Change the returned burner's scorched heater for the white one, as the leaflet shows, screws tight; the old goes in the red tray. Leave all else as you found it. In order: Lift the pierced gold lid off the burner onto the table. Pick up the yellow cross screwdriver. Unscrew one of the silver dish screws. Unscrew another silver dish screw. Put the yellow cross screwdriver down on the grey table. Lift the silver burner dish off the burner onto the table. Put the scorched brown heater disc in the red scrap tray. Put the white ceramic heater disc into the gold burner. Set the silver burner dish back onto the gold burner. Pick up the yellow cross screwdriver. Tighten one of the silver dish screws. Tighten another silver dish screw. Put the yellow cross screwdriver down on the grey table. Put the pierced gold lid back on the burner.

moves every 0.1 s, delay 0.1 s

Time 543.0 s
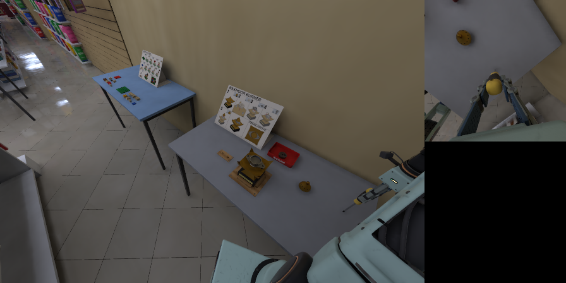C546 R654647317501600501595499532031e589528282

R500490499
R500489500
hold
R500499501
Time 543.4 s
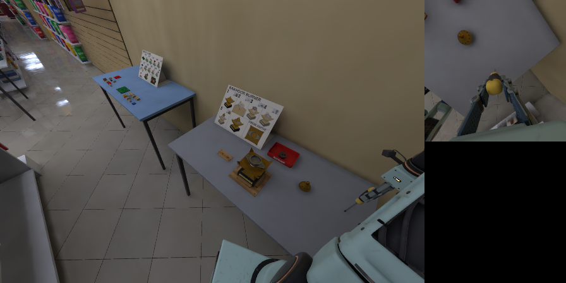C546 R653644316500600500595500532031e588527281

hold
hold
hold
R500487500500499500500
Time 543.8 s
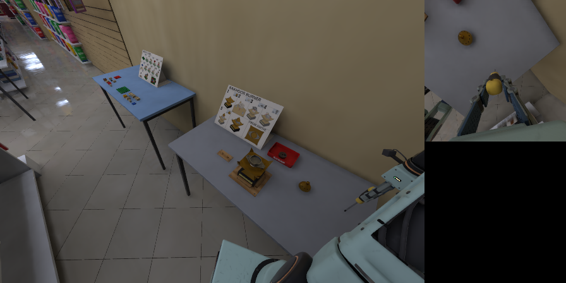C546 R653644316500600500595500532031e588527281

R499472501500497500500
R495459503500490500500
R491453505499481501500
R488447507499474501500
